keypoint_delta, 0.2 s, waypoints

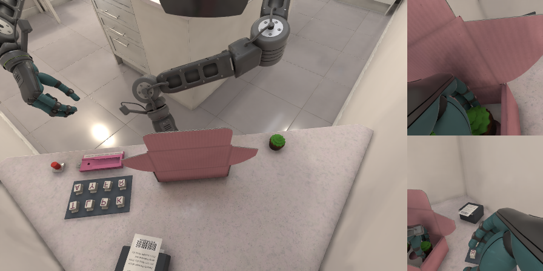R -369 414 384, 62 78 7, 11 0 -99, 30, tips 15 24 124, 24 69 125, 7 69 125, -10 40 66. L -113 580 315, -4 100 -3, -59 0 81, 47, tips 15 -15 124, 23 -76 126, 7 -77 125, -10 -41 61. Base. Camera 666, 0 83 55, 100 0 0

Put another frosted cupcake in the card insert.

R500500500499500504500500495t500500500m500501500r500500500 L500525501507500486489500511t500496500i500502500m500502500r500500501 B500500500
